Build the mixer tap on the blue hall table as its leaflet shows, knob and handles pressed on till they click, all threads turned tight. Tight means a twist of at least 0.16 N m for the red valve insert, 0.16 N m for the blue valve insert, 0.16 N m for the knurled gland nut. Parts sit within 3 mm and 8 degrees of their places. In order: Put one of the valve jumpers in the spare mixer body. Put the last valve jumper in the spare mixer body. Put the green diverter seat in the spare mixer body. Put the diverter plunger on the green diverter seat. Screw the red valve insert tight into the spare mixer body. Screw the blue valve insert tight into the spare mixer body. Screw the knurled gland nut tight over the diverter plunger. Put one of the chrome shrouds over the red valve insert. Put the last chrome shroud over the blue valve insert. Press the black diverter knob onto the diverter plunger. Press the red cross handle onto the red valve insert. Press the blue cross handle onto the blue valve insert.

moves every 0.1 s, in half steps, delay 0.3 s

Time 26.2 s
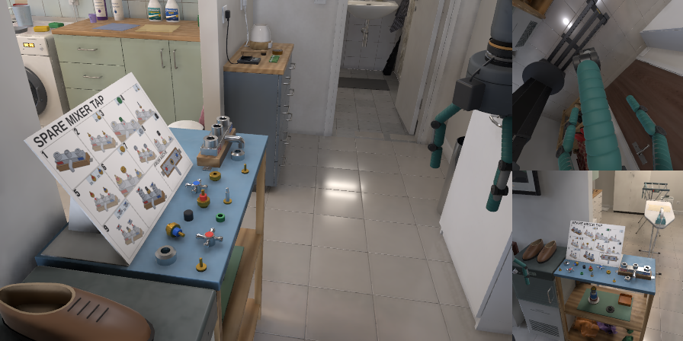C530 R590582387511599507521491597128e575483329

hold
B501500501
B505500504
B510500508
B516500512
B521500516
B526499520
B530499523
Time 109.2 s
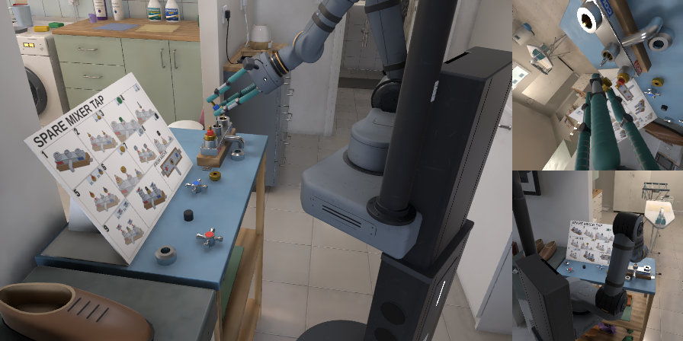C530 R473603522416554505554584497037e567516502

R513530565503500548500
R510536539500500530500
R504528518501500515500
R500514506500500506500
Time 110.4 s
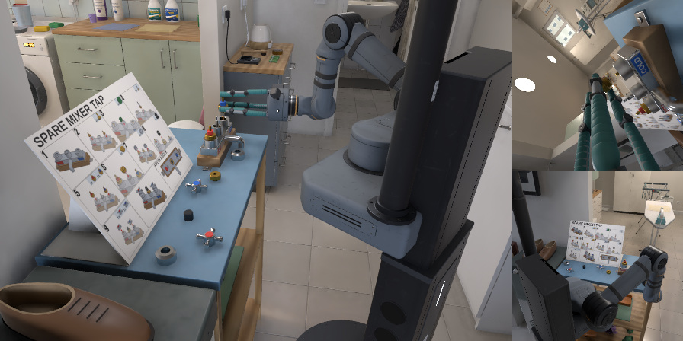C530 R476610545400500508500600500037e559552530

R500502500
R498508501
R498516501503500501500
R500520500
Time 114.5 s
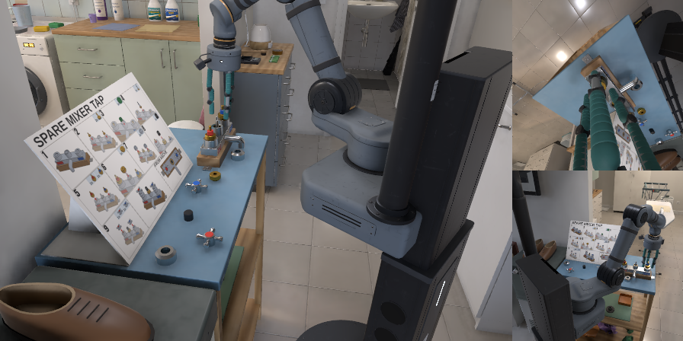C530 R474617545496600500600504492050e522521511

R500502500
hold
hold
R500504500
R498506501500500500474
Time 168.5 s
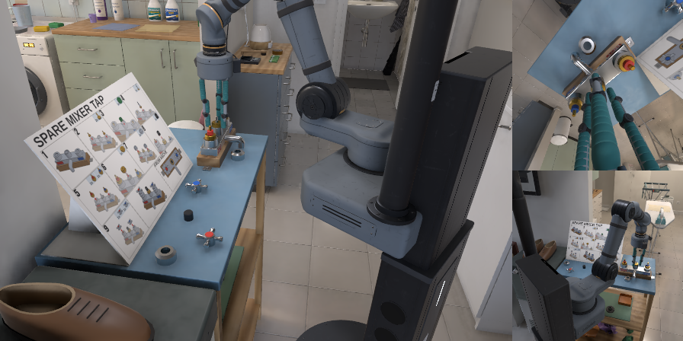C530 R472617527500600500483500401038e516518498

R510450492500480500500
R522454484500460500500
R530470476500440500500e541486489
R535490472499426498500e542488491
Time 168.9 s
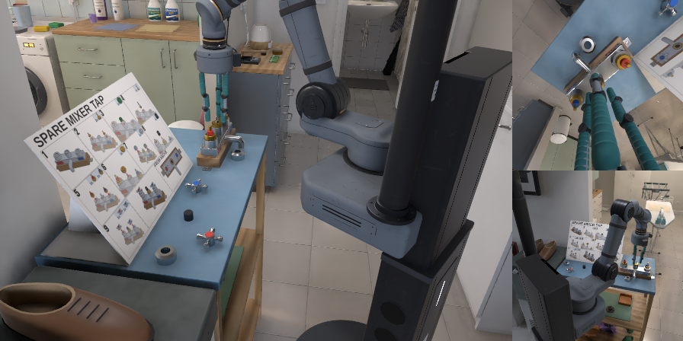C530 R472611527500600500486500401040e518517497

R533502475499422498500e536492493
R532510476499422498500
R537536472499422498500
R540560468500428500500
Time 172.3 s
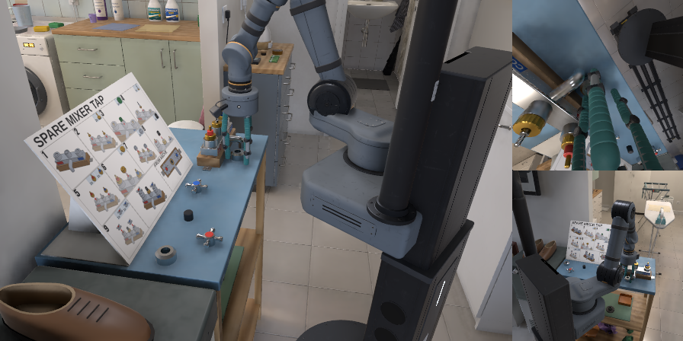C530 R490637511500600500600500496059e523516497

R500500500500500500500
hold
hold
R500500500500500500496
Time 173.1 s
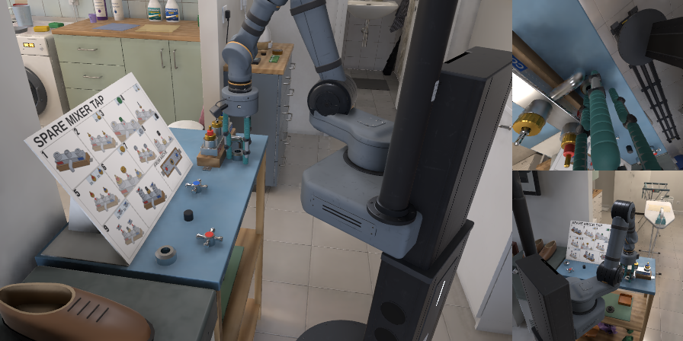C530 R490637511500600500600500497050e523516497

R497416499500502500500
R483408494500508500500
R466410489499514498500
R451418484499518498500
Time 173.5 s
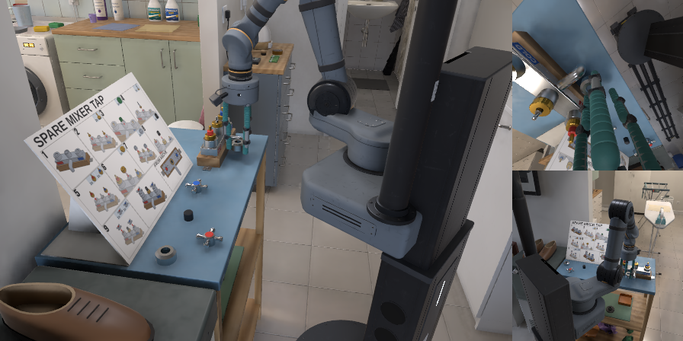C530 R490626511499600500600501497050e529514494

R442430481499520498500
R442458481499526498500
R443486483500528500500
R453500487500522500500
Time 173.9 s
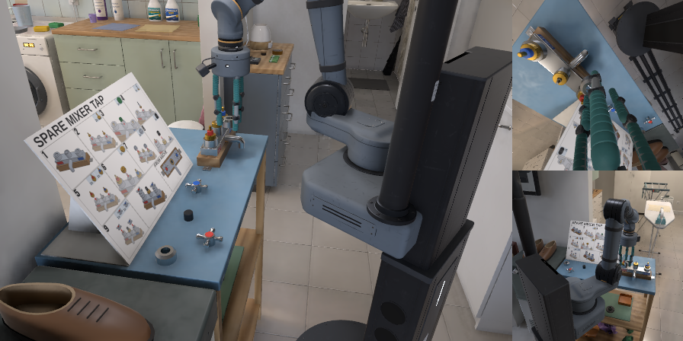C530 R480606508500600500599500484050e533512489

R467500491501516502500
R483498494501510502500
R492498495
R495500498
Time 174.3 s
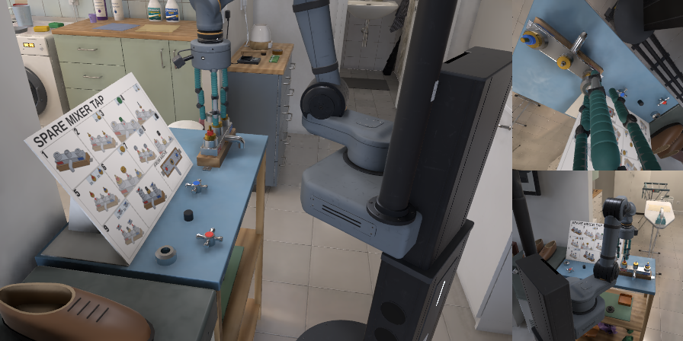C530 R471604505501600500595499469050e526513488

hold
hold
hold
R501516502
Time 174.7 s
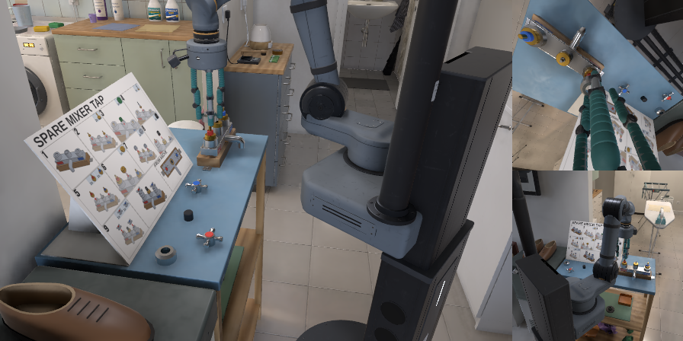C530 R469604504500600500594500466050e524514487

R501532502
R500542500
R500542500
R500536500
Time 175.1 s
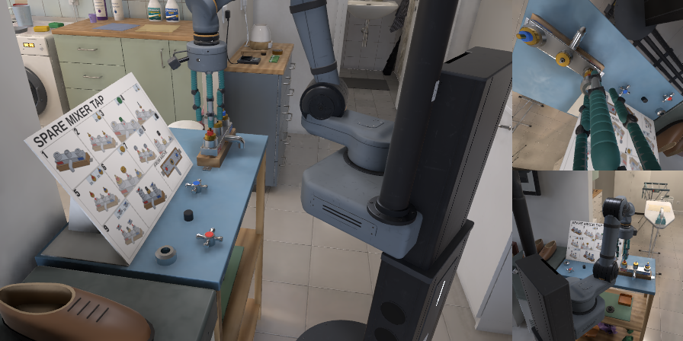C530 R469606504500600500594500467050e523514487

R500526500
R500520500
R500518500
R500512500
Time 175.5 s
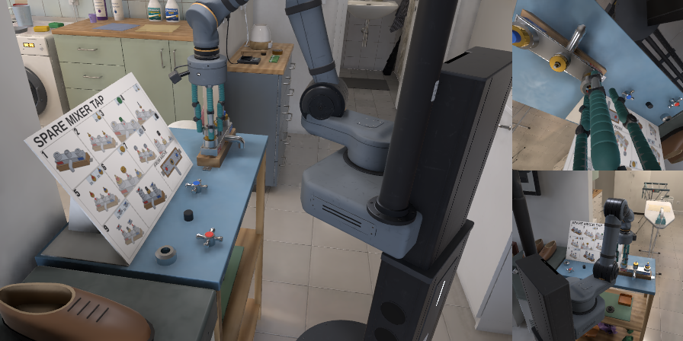C530 R469615504500600500594500467050e520515488

hold
hold
R500500500500500500510
R500500500500500500509
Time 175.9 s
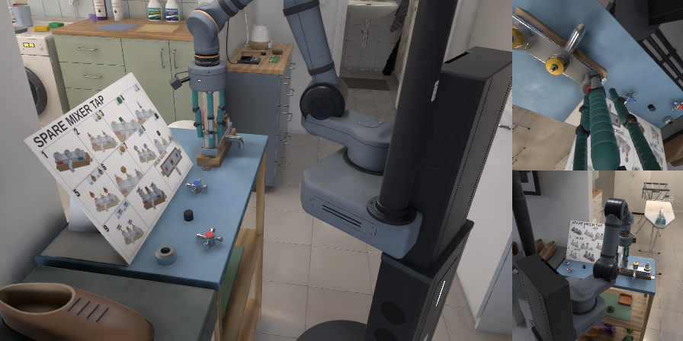C530 R469618504500600500594500466050e519515489

hold
hold
R500496500
R500480500
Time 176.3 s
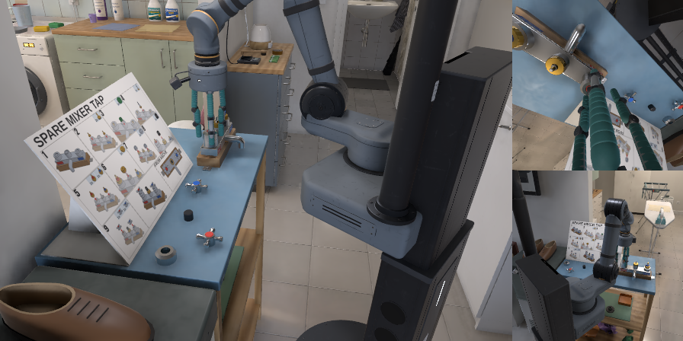C530 R469618504500600500594500466059e519515489

R499462498
R498440488499496504500
R496432472499490509503e546486487
R493456441499480520500
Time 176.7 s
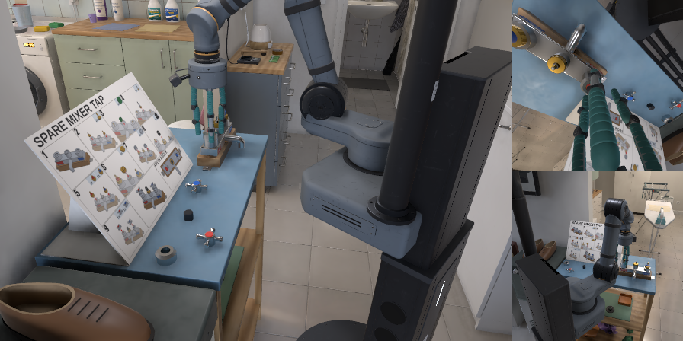C530 R469615504500600500594500467059e520515489

R489492412498468530500
R486514397496462536500
R485522395494462536500
R486526397492462537500
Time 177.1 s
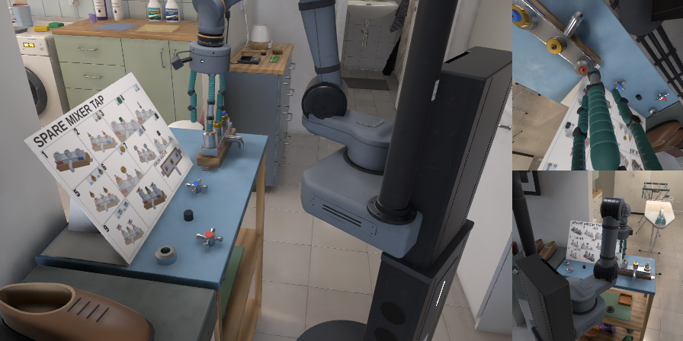C530 R468605495489599499597511477062e529512485

R486524399492464537500e532500512
R489518417492470531500e516500522
R494512438493478522500e502502523
R494510449494480517500
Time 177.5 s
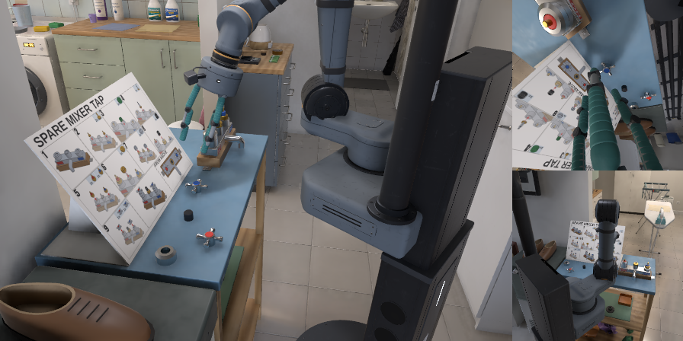C530 R465609473464593489593537504062e541511481

R494510449494482517500
R494508455493484515500
R497506463494486513500
R500504464494486513500
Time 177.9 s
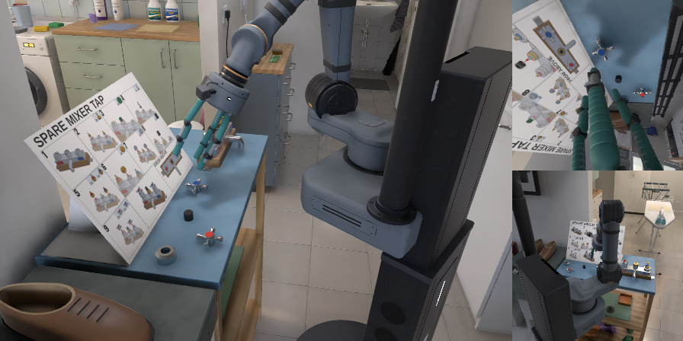C530 R463613458451584478583553518062e542511485

R499504462494486513500
R498504460494486513500
R494504462494486513500e522536479
R494508453491484516500e520540473
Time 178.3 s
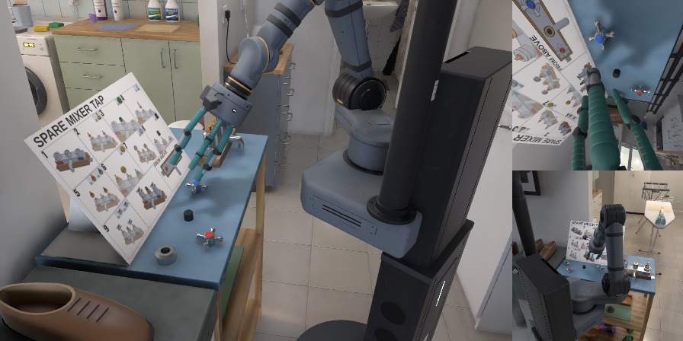C530 R462615451446580472577560523062e543515486

R493512441490480519500e512544468
R492514433489478523500e494538472
R489516423490476525500e473532478
R485520414490472525500e456538478
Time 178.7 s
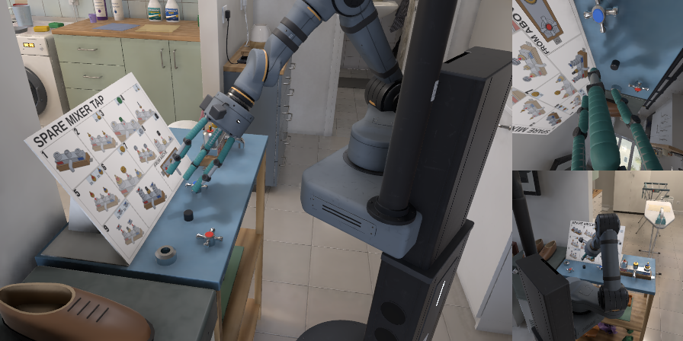C530 R462617442442573462567568528062e547523481

R488524402493468522500e442540474
R491526399497466516500e437536474
R492526415500472511500e444528476
R495524446500482506500e457520482
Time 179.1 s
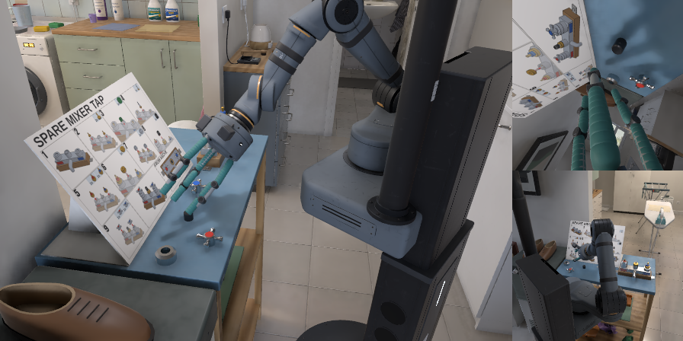C530 R460621421441558444546581536062e539532474

R499518473499492504500e470512488
R502510487499496503500
R500504494
R499502498
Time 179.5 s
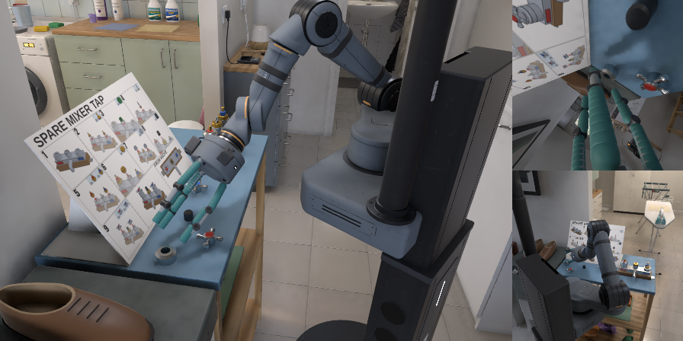C530 R458625409446556436536583542062e531536471

Re491498499
hold
hold
hold
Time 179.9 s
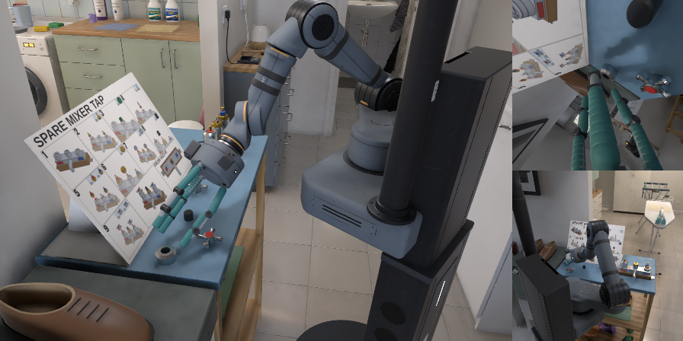C530 R459626408447555436535584542062e529537470

hold
R498510494
R494520489
R493526486e476516486
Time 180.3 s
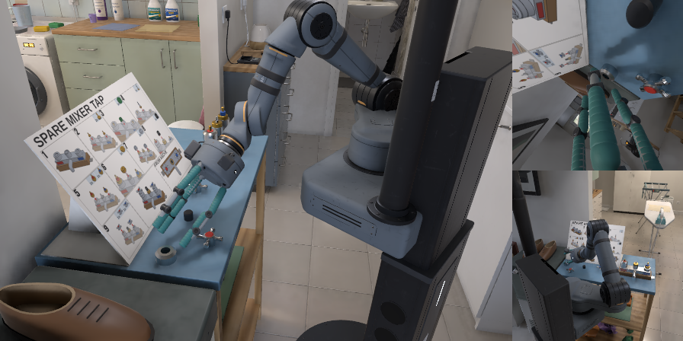C530 R459626408447555436535584542062e528537470

R491526486
R490526489
R492520490
R497510492
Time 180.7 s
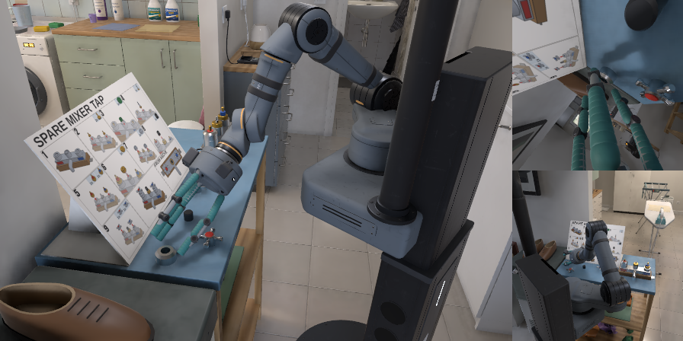C530 R457630405447555435535584542062e525539468

hold
hold
hold
R500500500500500500486
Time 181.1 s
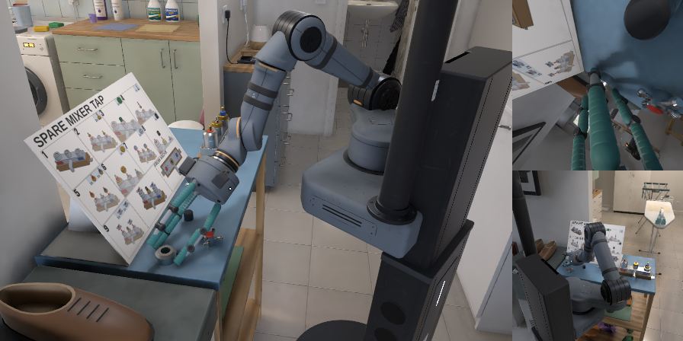C530 R456634403447555435535584542062e522543466

hold
hold
hold
hold
hold
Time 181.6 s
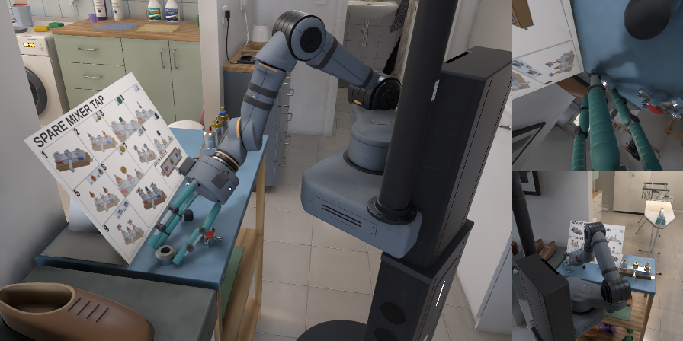C530 R456634404447555436535584542054e522543466

R500488500
R501468502
R503452520500504500500
R507444553500510500500
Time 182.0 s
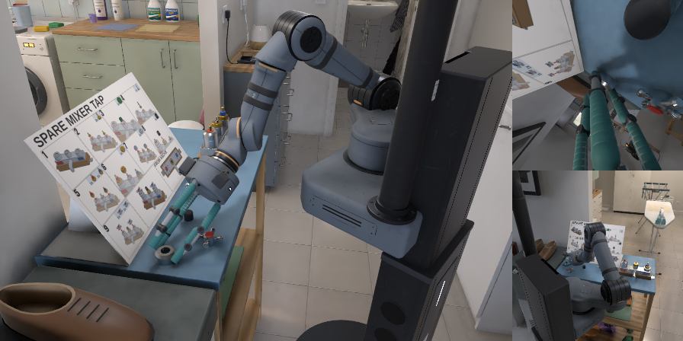C530 R456634404447555436535584542049e522543466

R509448584500516500500
R513460600500520500500
R514470608500522500500
R513472610500522500500
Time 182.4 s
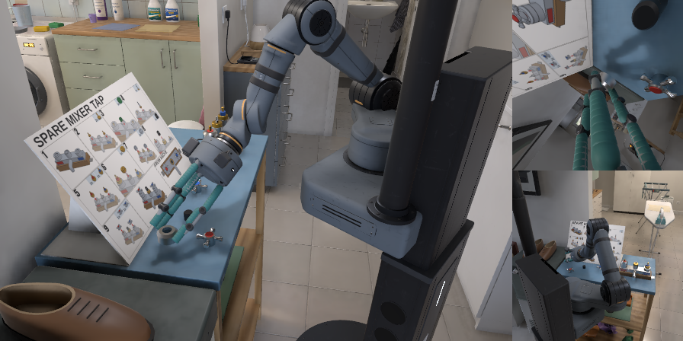C530 R457623411443555438537584540049e528535470

R513472610500522500500
R513472612499524498500
R513472612499524498500
R513472612500524500500
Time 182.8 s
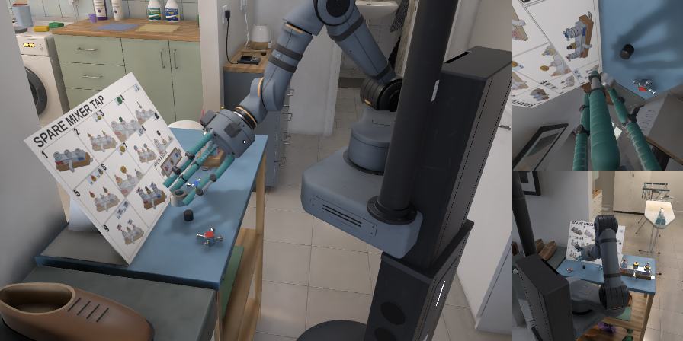C530 R460616434434555448543584534049e539527480

R513472612500522500500
R513472612500522500500
R513472612502524499500
R515474612502524499500
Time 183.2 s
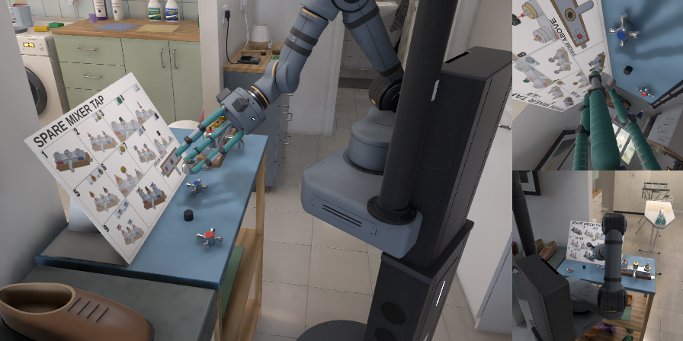C530 R463609461426555462549584524049e552520490

R515474612500522500500
R514478614500522500500
R514484614500522500500
R514492614500524500500
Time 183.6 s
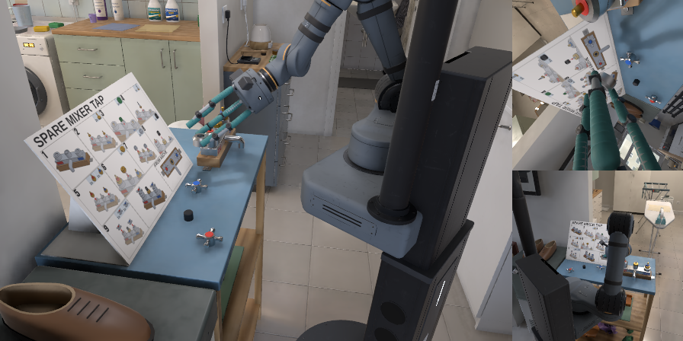C530 R466604482421555473552584518049e559517494

R515498616500526500500
R517498615502526499500
R516498613502526499500
R515498612500524500500
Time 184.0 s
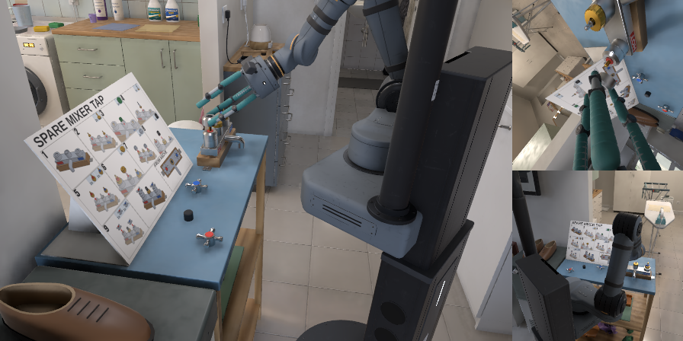C530 R469601506417555486554584508049e565516500

R514500597500520500500
R510500569502516499500
R506498540502510499500
R503496520
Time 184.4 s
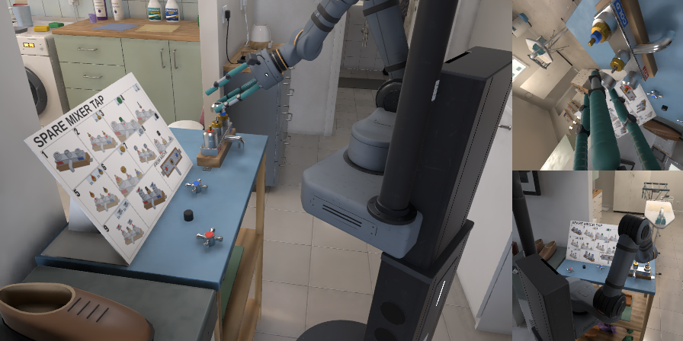C530 R473601530416555501555584498049e567517506

R501498508
R499500504501502502500
hold
hold
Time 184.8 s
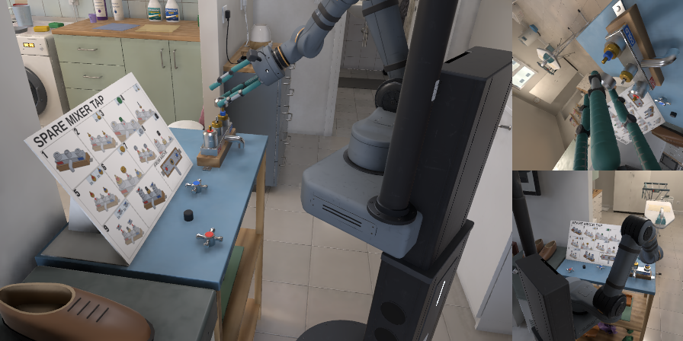C530 R474601538417555506555583496049e567518508

hold
R501502502
R501504515
R503508526
R503516531
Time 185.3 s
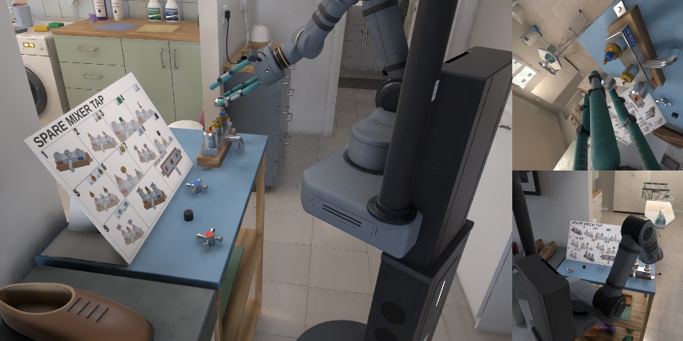C530 R474601539416555506554584496049e567518508

R502526529
R502536518
R500540506
R500536500
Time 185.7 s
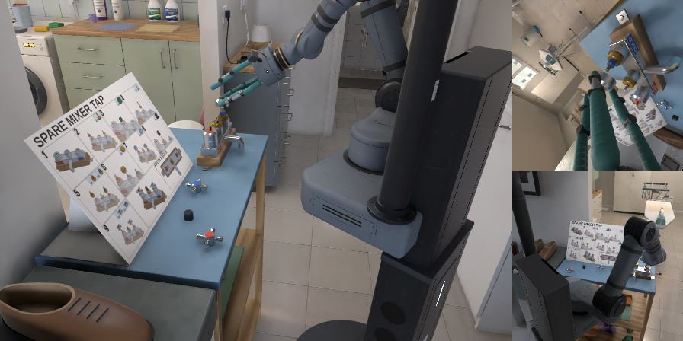C530 R474603543416555506554584496049e566519512

R502526499
R502522499
R500518500
R500512500
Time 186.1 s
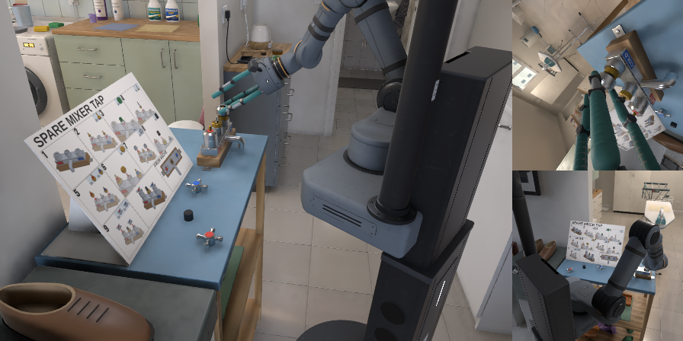C530 R474611545416554506554584496049e563524516

R500504500
hold
hold
R500500500499500498509
